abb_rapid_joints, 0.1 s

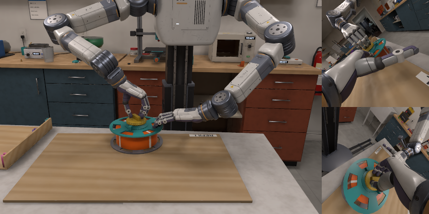R joints 30 70 -58 113 98 -56 -70, 361 -248 917, 0 -1 -100, -9 100 -1, 21, tips 14 28 124, 21 65 126, 4 64 125, -12 67 121, -28 67 109. L joints 69 10 -120 69 -10 37 64, 414 -112 855, -14 -38 -92, 35 85 -40, 87, tips 120 -12 55, 21 -113 121, 2 -116 119, -14 -120 116, -34 -118 92. Torso joints 820. Base. Camera 1322 -275 1280, -94 12 -33, 12 99 1
T_ROB_R: MoveAbsJ [30.1,69.9,-58.4,112.9,98.3,-55.6,-69.5], vmax, fine, tool0;
T_ROB_R: g_MoveTo 21.0;
T_ROB_R: Set_thumb [14.0,28.5,124.3];
T_ROB_R: Set_index [21.1,64.8,125.6];
T_ROB_R: Set_middle [4.3,64.2,124.8];
T_ROB_R: Set_ring [-12.2,66.7,121.5];
T_ROB_R: Set_little [-27.6,67.1,109.4];
T_ROB_L: MoveAbsJ [69.2,10.2,-120.3,69.2,-9.9,37.1,64.1], vmax, fine, tool0;
T_ROB_L: g_MoveTo 87.2;
T_ROB_L: Set_thumb [120.0,-12.3,54.9];
T_ROB_L: Set_index [21.1,-112.7,121.3];
T_ROB_L: Set_middle [1.6,-116.3,119.1];
T_ROB_L: Set_ring [-13.5,-119.8,116.3];
T_ROB_L: Set_little [-34.5,-117.5,91.9];
Set_torso [819.6];
Set_base [0.0,0.0,0.0];

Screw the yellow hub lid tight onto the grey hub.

T_ROB_R: MoveAbsJ [24.9,74.9,-58.6,119.8,85.2,-38.5,-41.1], vmax, fine, tool0;
T_ROB_R: g_MoveTo 20.1;
T_ROB_R: Set_thumb [14.8,29.8,124.4];
T_ROB_R: Set_ring [-12.1,64.6,121.1];
T_ROB_R: Set_little [-27.7,67.2,109.4];
T_ROB_L: MoveAbsJ [69.6,9.5,-121.6,68.7,-10.4,36.5,65.2], vmax, fine, tool0;
T_ROB_L: g_MoveTo 72.8;
T_ROB_L: Set_thumb [120.1,-12.2,55.0];
T_ROB_L: Set_index [22.1,-109.9,122.2];
T_ROB_L: Set_middle [1.6,-116.2,120.1];
T_ROB_L: Set_ring [-13.3,-118.9,116.3];
Set_base [-0.1,0.0,0.0];
